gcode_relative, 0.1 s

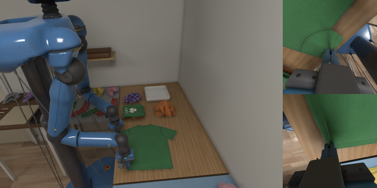R 247 -256 21, 7 -1 -100, 98 -19 7, 5. L 227 16 25, 6 2 -100, -94 -34 -6, 5. Camera 204 -869 895, 20 83 -53, 96 -26 -5

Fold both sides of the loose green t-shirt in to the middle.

T1 G91 G1 X0.5 Y-1.0 Z2.5 A0.2 B0.9 C0.0 S6.7
T2 G91 G1 X2.9 Y0.3 Z4.9 A0.2 B0.9 C-2.3 S6.7
